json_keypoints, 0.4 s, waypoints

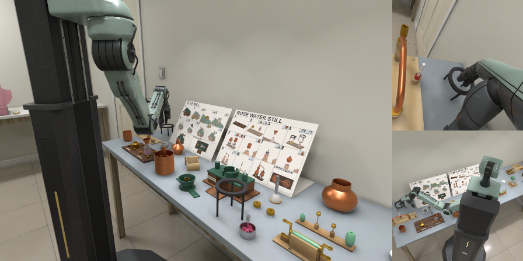R 57 706 109, 0 0 -100, -6 100 0, 115, tips 19 -13 147, 31 126 149, 8 125 150, -13 48 80. Base. Camera 428 -776 486, -9 96 -27, 100 9 -1
{"arm": {"points": [56.8, 706.4, 229.1, 60.7, 639.0, 109.0, 52.4, 773.9, 109.1], "thumb": [19.1, -13.0, 147.4], "index": [30.7, 125.9, 148.8], "middle": [8.1, 125.4, 150.1], "ring": [-13.4, 48.5, 79.7]}, "base": [0.0, 0.0, 0.000]}

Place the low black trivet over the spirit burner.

{"arm": {"points": [59.7, 795.7, 219.3, 65.7, 729.1, 98.9, 54.1, 863.8, 99.7], "thumb": [19.2, -13.1, 147.8], "index": [30.7, 125.8, 148.9], "middle": [8.1, 125.3, 150.0], "ring": [-13.4, 48.6, 79.0]}, "base": [0.3, 0.0, 0.000]}
